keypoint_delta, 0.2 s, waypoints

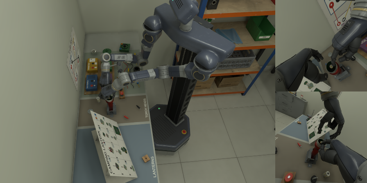R -201 1220 913, 15 96 -22, -17 -19 -97, 0, tips 33 78 95, 29 110 121, 6 40 64, -10 37 59, -22 37 55. L -200 1168 815, -4 100 0, 100 4 4, 50, tips 15 -14 124, 24 -79 125, 6 -80 126, -10 -40 66, -21 -39 59. Base. Camera 1379, 0 81 59, 100 0 0

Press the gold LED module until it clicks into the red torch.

R499499500501500500500500500t501500501i500499500m500500500r500500501l500500500 L500500500495500499504500500t500500500i500500500m500500500r500500500l500500500 B500500500
